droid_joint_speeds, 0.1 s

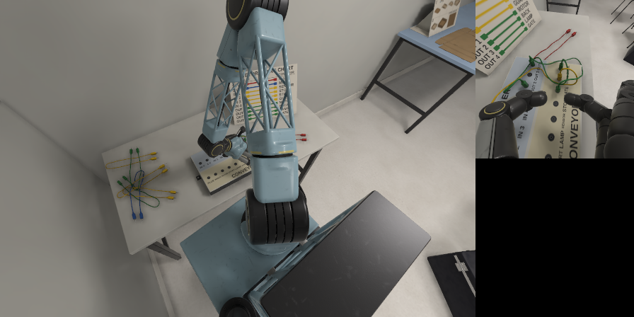R joints 33 51 28 141 -105 69 -87, 436 -238 138, 1 -72 -69, -100 0 -1, 28, tips 0 -25 158, 30 121 160, 0 27 161, -30 125 157. Torso joints 633. Base. Head -37 58. Camera -5 162 970, 43 -32 -85, -60 -80 0

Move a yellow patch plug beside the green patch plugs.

[-0.12, -0.08, 0.44, -0.41, 1.12, -0.05, -0.18, 0.85, 0.000, 0.000, 0.000, 0.000, 0.000, 0.000, 0.000, 0.000, 0.000, 0.000, 0.000, 0.000, -0.001, 0.000, 0.000, 0.00, 0.00, 0.00]
